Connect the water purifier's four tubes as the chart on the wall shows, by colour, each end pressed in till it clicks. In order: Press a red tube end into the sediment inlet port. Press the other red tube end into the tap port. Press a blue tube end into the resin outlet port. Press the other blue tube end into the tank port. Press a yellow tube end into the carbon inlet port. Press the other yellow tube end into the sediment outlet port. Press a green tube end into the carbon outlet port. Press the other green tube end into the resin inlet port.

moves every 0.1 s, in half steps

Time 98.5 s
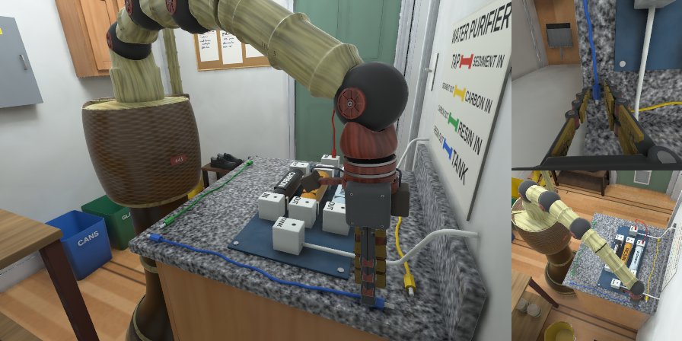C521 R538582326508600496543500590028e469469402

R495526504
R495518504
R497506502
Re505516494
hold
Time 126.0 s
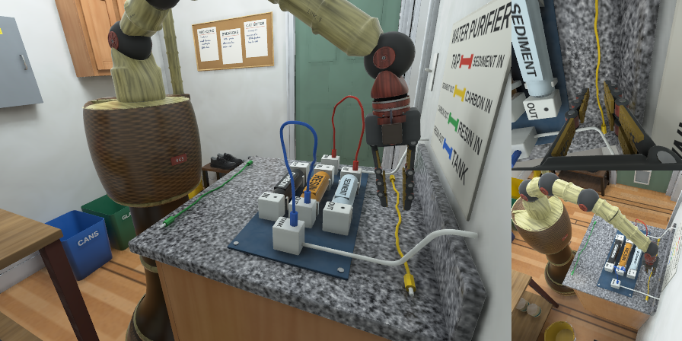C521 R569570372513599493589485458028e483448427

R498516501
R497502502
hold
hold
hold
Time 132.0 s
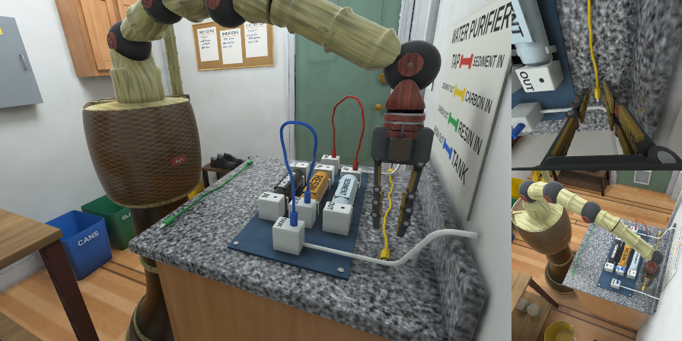C521 R559575356494599489588500453028e484464422

R485518477
R490512493
hold
hold
hold
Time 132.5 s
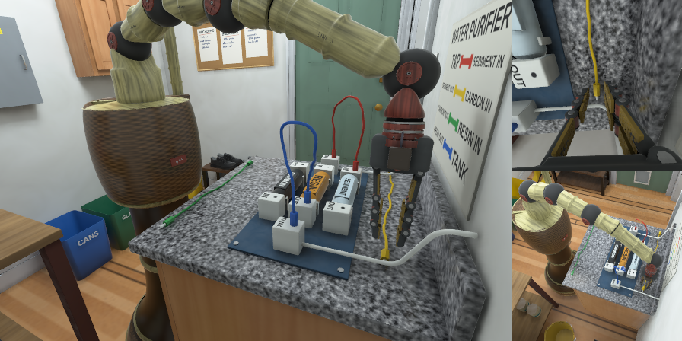C521 R558577354493599488588500453028e484467421

hold
hold
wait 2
R494494502
hold
hold
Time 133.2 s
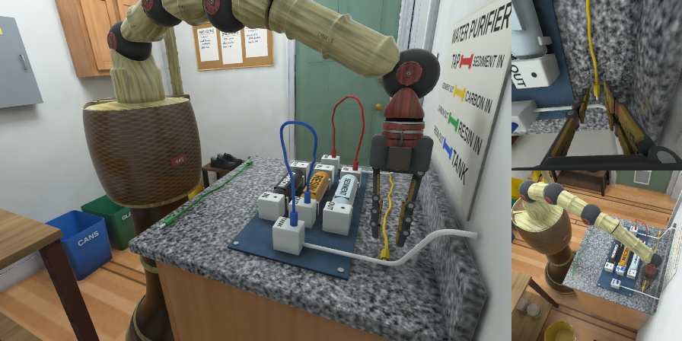C521 R558577354494599488588500453028e483466421

hold
R494512499502502499500
R495524496505502496500
R493534498
R494530499502500499500
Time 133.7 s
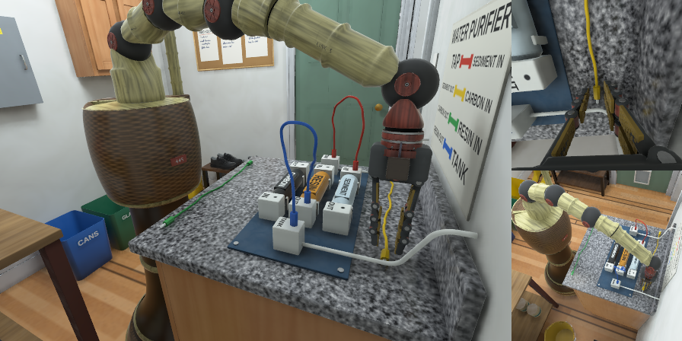C521 R557582353495599490588500452028e483471419

R495526504
R495516504
R497504502
R494498502
R494500502500500500472
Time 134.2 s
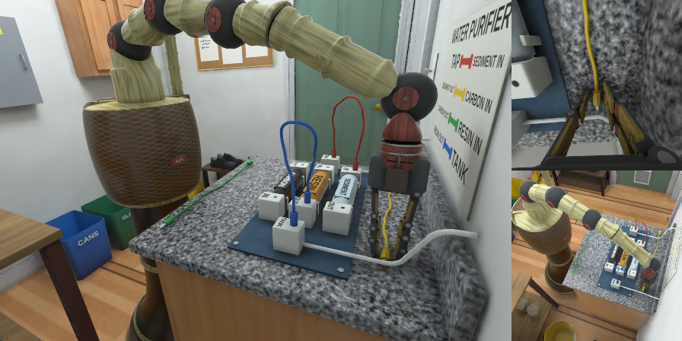C521 R558586354495599490588500452028e484475419

hold
hold
hold
hold
hold
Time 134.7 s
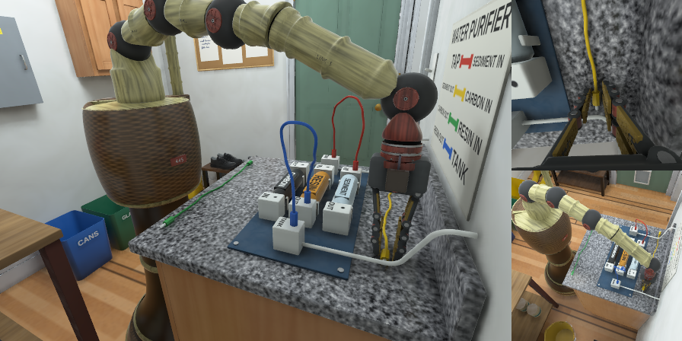C521 R558586353495599490588500452018e484475419

R492498503
hold
hold
hold
hold
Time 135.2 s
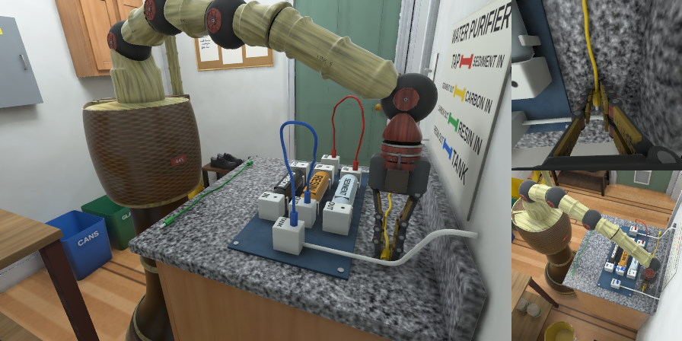C521 R558586353495599490588500452014e484475419

hold
R489468506
R487438510
R481398515503500498500
R467382523509500496500
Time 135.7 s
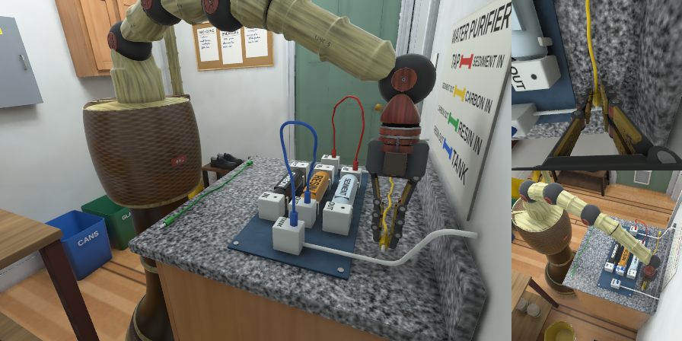C521 R556577355495599491588500452014e482463420

R458372524512502493500
R451374525517502492500
R449380526521502491500
R448382527524502489500
R445386530527502487500
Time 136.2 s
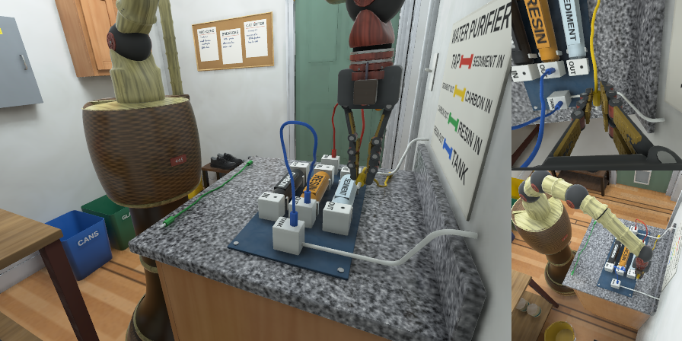C521 R544546362504600504587499451014e469431422

R440386531531502484500
R436390534535502483500
R431392535537502479500
R426400534542502476500
R419408529545502473500
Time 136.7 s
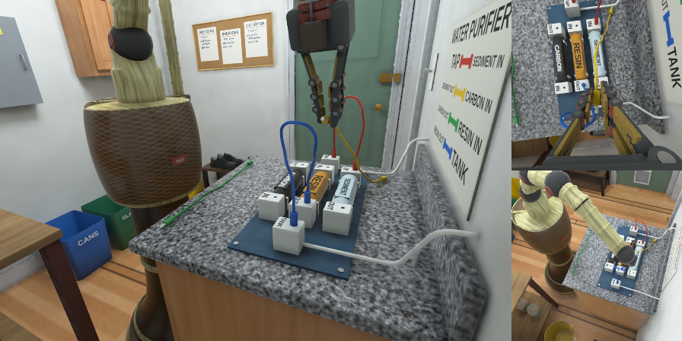C521 R529520372521592532586498449014e451411422

R421430535551502471500
R429456539551502468500
R440486541553502467500
R446510538550502467500
R456534534547502469500
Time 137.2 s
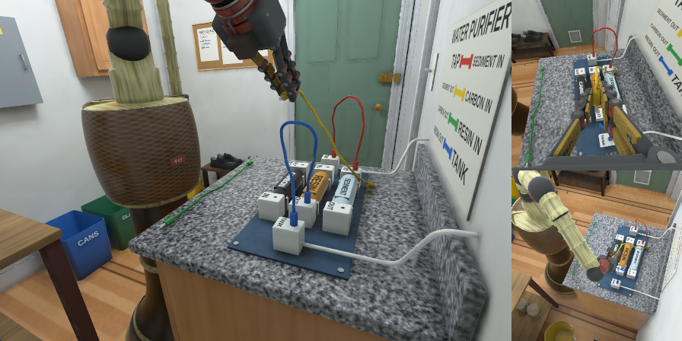C521 R512512381544562565584498446014e437412414

R462550529543502470500
R468568527539502472500
R474580522535502476500
R483592521530502480500
R488600517525502481500e512626443
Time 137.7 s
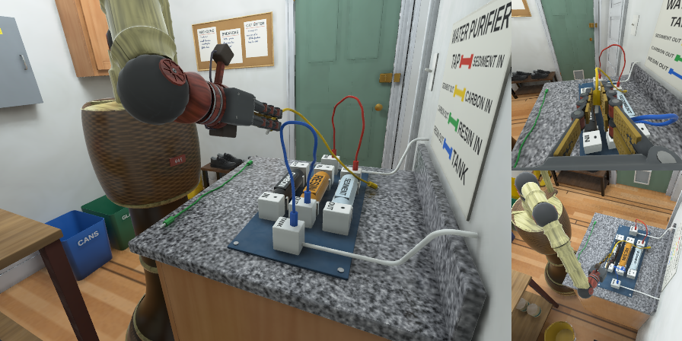C521 R504530387555527579583498444014e436435399

R493608518521502484500e516628448
R495610514516502488500
R499600511510502493500
R499580508
R500558507
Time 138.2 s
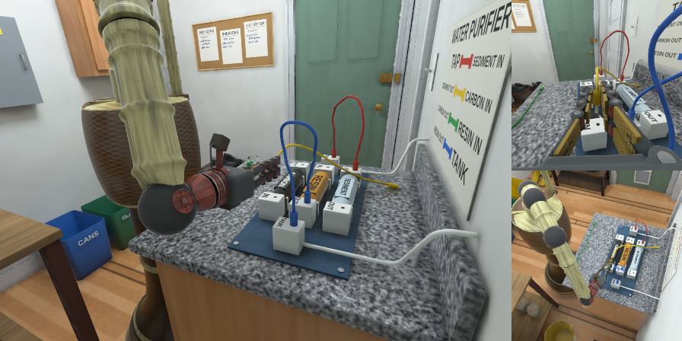C521 R504556389557510581582497443014e438464390

R499540506
R500518503
R501504502
hold
hold
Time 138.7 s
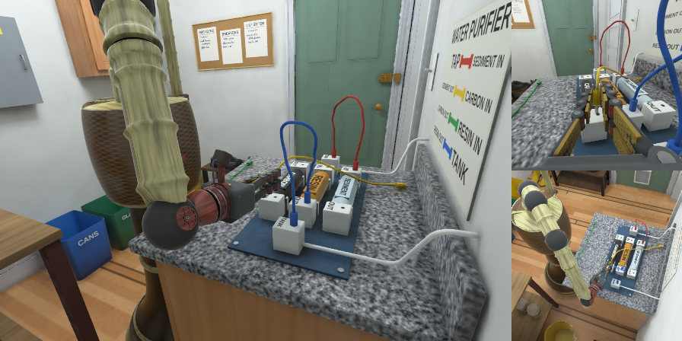C521 R504562389558511581582497442014e439469390

hold
hold
R501496504
R502496506
hold
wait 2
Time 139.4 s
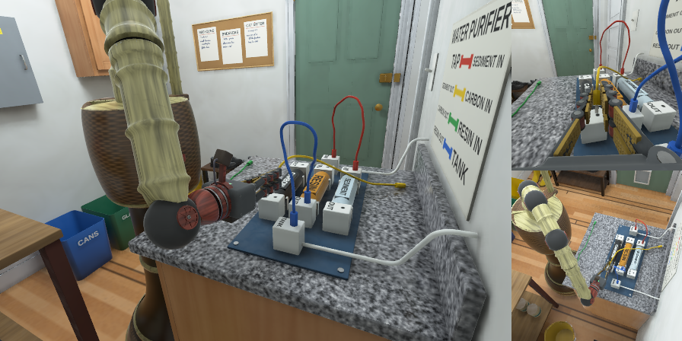C521 R504562390558511581582497442014e439468390

R484494512500502500500
R469494521500504500500
R458494527498514501500
R457498530495522504500
R463500531492528506500
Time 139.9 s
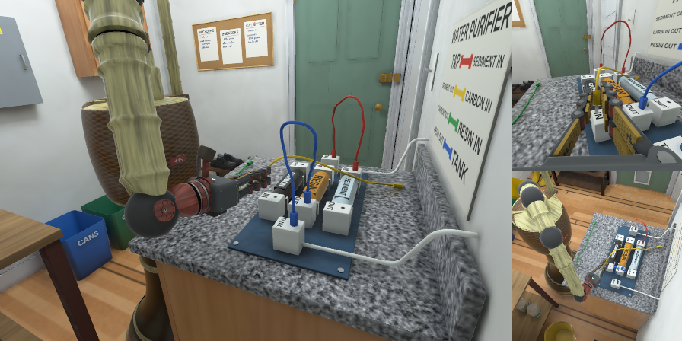C521 R497562394565513575576497435014e433461391

R470504530490530507500
R475506529490532510500
R476508528491532512500
R478510527491534512500
R479512526493536513500
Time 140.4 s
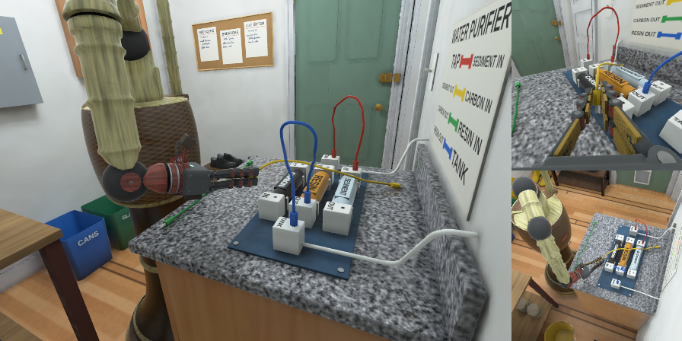C521 R491564400581523554556497417014e424447396

R482514526492536516500
R483516528492536516500
R483520531492536516500
R483528533494536515500
R483542533495530514500
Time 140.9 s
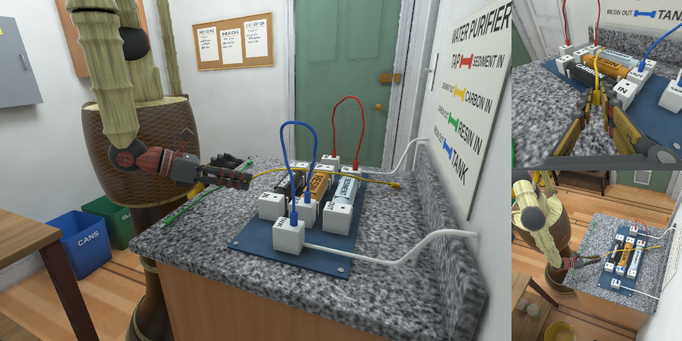C521 R486570408590539520524496403014e420439403

R484554532499524511500
R488554524
R494546515
R496532505
R498518504498500501514
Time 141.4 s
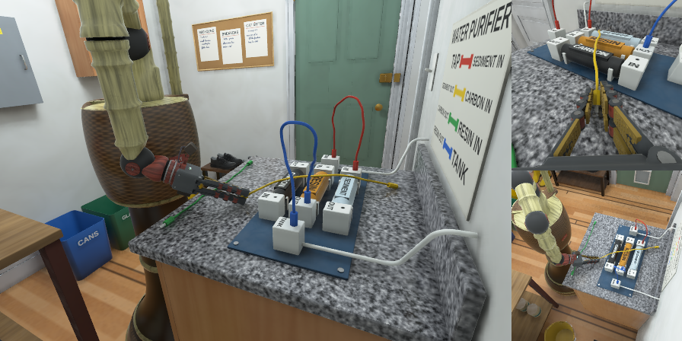C521 R483582413590543511514497401014e421449403

R498506504
hold
R500498503
hold
hold
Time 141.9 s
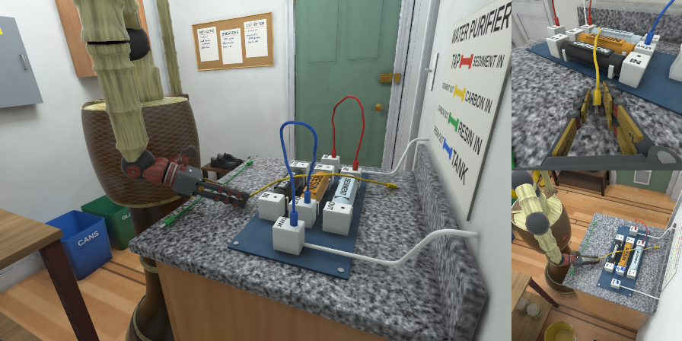C521 R483584413589543510513496401025e421450403

hold
hold
hold
hold
hold
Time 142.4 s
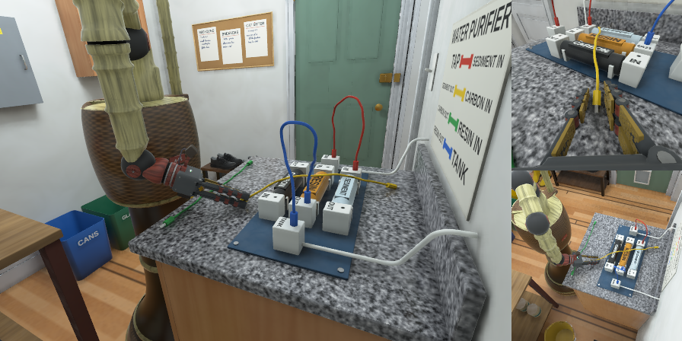C521 R483584413589544510513496401028e422450403

hold
hold
hold
hold
hold
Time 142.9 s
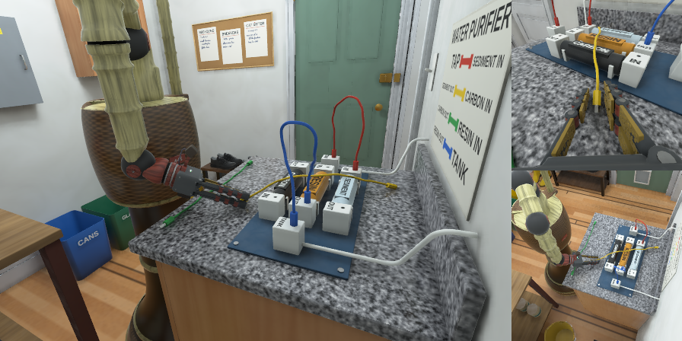C521 R483584413589544510513496401028e422450403

hold
hold
hold
hold
hold
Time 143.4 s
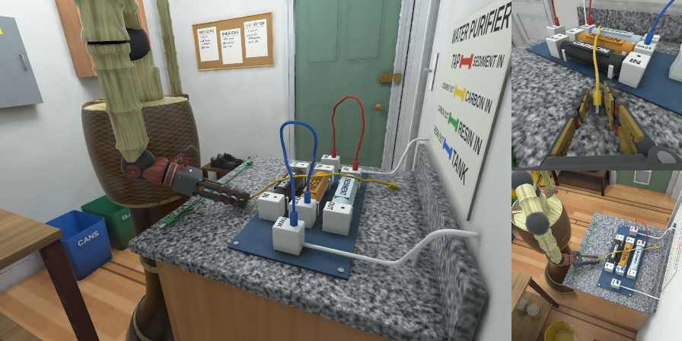C521 R483584413589544510513496401028e422450403

hold
hold
hold
hold
hold
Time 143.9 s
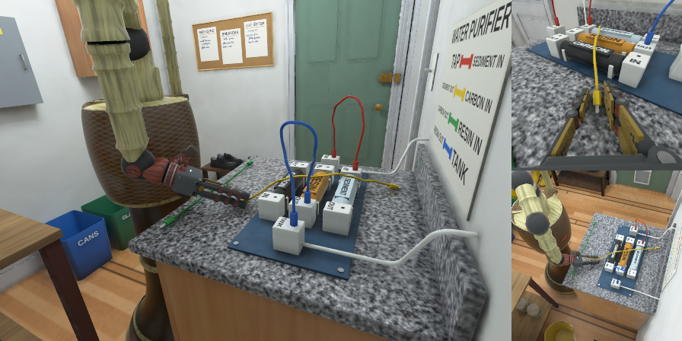C521 R483584413589544510513496401028e422450403

hold
hold
hold
hold
hold
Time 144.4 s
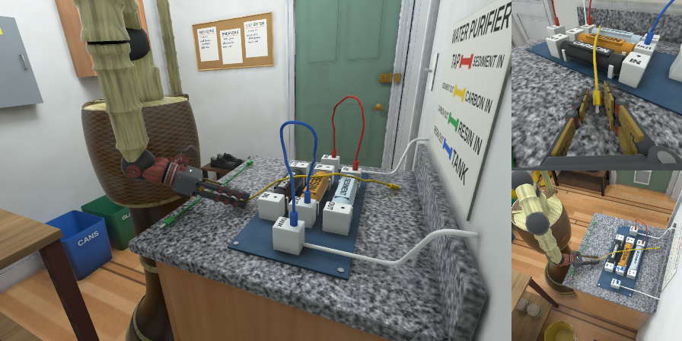C521 R483584413589544510513496401028e422450403

hold
R483482501501502504500
R470468497500502510500
R478464497499500528500
R497474502498500550500
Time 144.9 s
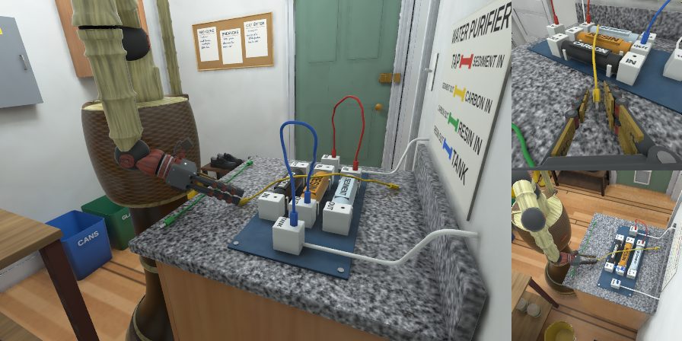C521 R479580412585551510513497401028e420440406

R512480503496500561500
R516484508495500562500
R515486503495500562500
R512488503495500562500
R511490501494500555500
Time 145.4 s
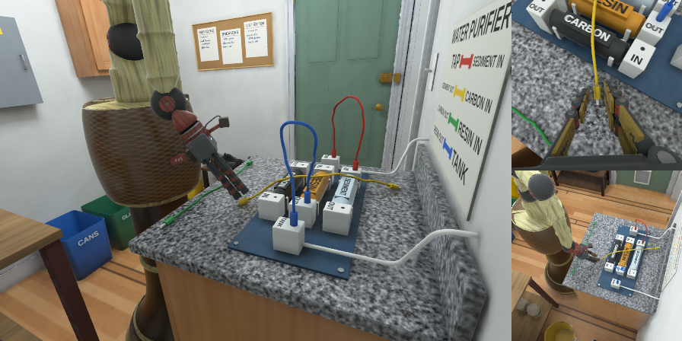C521 R482577413552585507513500401028e438413424

R508494501496500544500
R507498502496500531500
R506502501497500520500
R501500502497500510500
hold
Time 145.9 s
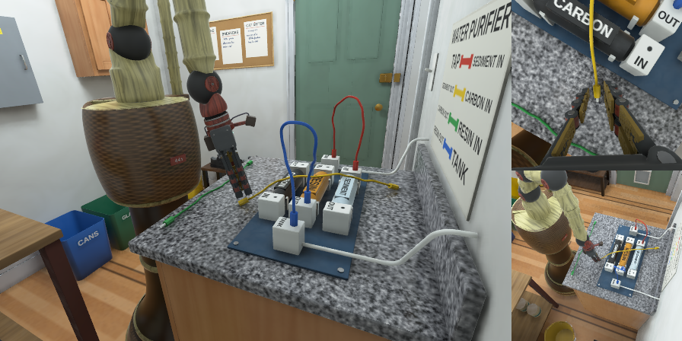C521 R485577413523597503513500401028e451407428

hold
hold
hold
hold
R499500498
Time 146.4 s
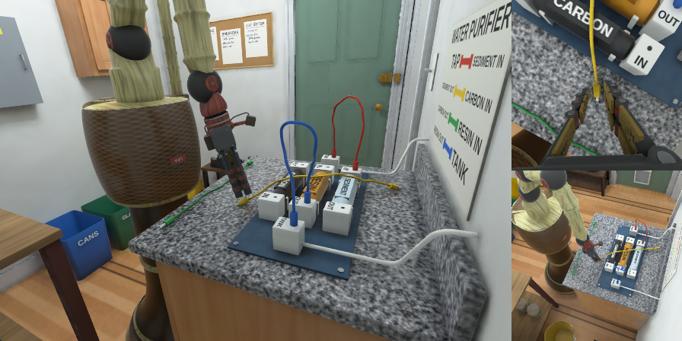C521 R484577413523597503513500401028e451407428

hold
R497500500
hold
hold
hold
R498508501500498497500
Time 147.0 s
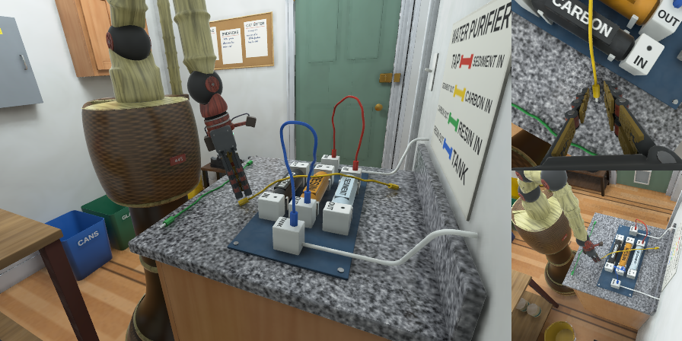C521 R484577412523597503513500401028e451408428

R500520503502496496500
R504530505
R508530504
R508522504
R505514504
